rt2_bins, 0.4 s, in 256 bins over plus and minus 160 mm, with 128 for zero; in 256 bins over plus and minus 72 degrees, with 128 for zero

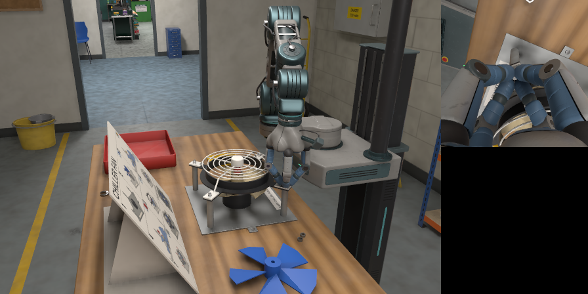R 323 301 118, 0 0 -100, 92 -39 0, 7, tips 0 -13 158, 13 0 158, 0 13 157, -13 0 158. Base. Camera 723 1159 597, -23 -90 -38, -97 25 -1

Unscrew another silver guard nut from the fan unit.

0 129 128 128 128 128 219 250 128 129 128 127 128 127 128 127 127 129 128 127 128 128 128
